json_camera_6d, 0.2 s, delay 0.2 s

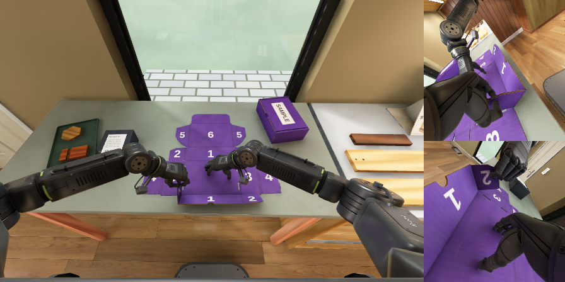R 27 135 714, -1 61 79, -97 -21 15, 68, tips 12 -1 105, 17 78 106, 3 82 105, -10 81 102, -23 81 90. L -111 157 635, 0 65 76, -99 13 -11, 0, tips 14 -29 90, 17 -41 90, 6 -38 53, -8 -35 47, -18 -35 43. Base. Head 0 52. Camera 1520, 0 -62 -79
{"right": {"position": [0.027, 0.135, 0.714], "rotation": [-0.255, 0.765, -0.591, -0.967, -0.206, 0.150], "gripper": 0.068, "thumb": [0.012, -0.001, 0.105], "index": [0.017, 0.078, 0.106], "middle": [0.003, 0.082, 0.105], "ring": [-0.010, 0.081, 0.102], "little": [-0.023, 0.081, 0.090]}, "left": {"position": [-0.111, 0.157, 0.635], "rotation": [0.171, 0.749, -0.640, -0.985, 0.130, -0.111], "gripper": 0.000, "thumb": [0.014, -0.029, 0.090], "index": [0.017, -0.041, 0.090], "middle": [0.006, -0.038, 0.053], "ring": [-0.008, -0.035, 0.047], "little": [-0.018, -0.035, 0.043]}, "base": [0.000, 0.000, 0.000], "head": [0.001, 0.908]}

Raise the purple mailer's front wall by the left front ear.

{"right": {"position": [0.029, 0.143, 0.723], "rotation": [-0.254, 0.763, -0.595, -0.967, -0.199, 0.157], "gripper": 0.069, "thumb": [0.012, -0.001, 0.105], "index": [0.018, 0.080, 0.106], "middle": [0.003, 0.080, 0.105], "ring": [-0.010, 0.081, 0.102], "little": [-0.023, 0.082, 0.090]}, "left": {"position": [-0.109, 0.139, 0.675], "rotation": [0.171, 0.670, -0.722, -0.985, 0.111, -0.130], "gripper": 0.000, "thumb": [0.016, -0.042, 0.084], "index": [0.019, -0.031, 0.083], "middle": [0.005, -0.038, 0.053], "ring": [-0.009, -0.036, 0.047], "little": [-0.018, -0.035, 0.043]}, "base": [0.000, 0.000, 0.000], "head": [0.000, 0.908]}
